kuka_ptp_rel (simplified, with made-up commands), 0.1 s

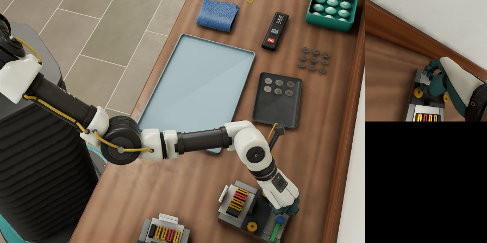R joints 34 42 50 5 -66 54, 462 -697 62, 0 0 -100, 29 -96 0, 25, tips 13 30 123, 23 70 125, 6 70 125, -10 41 66, -21 39 60. Torso joints 380. Base. Camera -15 -950 1192, 30 45 -84, 83 -56 0

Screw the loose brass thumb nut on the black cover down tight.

PTP_REL {A1 -1.00, A2 0.30, A3 1.33, A4 0.46, A5 -0.55, A6 0.45}
GRIP(36.3)
SET_thumb({thumb_x 0.0, thumb_y -1.4, thumb_z -0.1})
